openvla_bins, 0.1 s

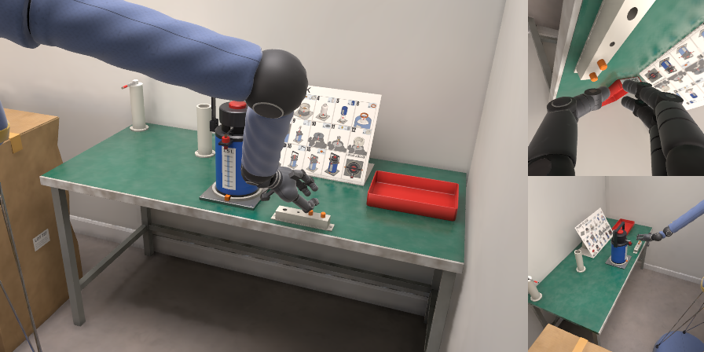R 146 60 1607, 65 28 71, -24 -81 54, 20, tips 0 -22 177, 15 20 178, -15 20 178. Base. Camera 846, 2 -90 -43

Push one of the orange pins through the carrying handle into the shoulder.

129 132 129 122 129 123 33 128 128 128 128 128 128 128 128 128 128 128 128
